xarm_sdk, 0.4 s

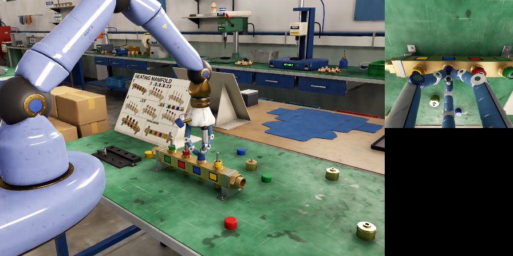R 542 -63 108, 0 0 -100, 50 86 0, 10, tips 0 -14 145, 11 6 145, -11 6 146. Base. Camera -203 -758 506, 68 67 -30, 69 -72 -3
arm.set_servo_cartesian([541.9, -63.3, 107.9, -179.9, -0.2, 149.8])
arm.set_gripper_position(58)
arm.move_thumb(0.0, -13.7, 145.5)
arm.move_index(11.0, 5.7, 145.4)
arm.move_middle(-11.2, 5.8, 145.7)
base.move(0.0, 0.0, 0.0)

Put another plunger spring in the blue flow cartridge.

arm.set_servo_cartesian([542.0, -63.1, 111.1, -179.9, -0.2, 149.8])
arm.set_gripper_position(79)
arm.move_thumb(0.0, -14.6, 145.4)
arm.move_index(12.6, 7.2, 145.9)
arm.move_middle(-12.9, 7.2, 146.0)
base.move(-0.1, 0.1, 0.0)
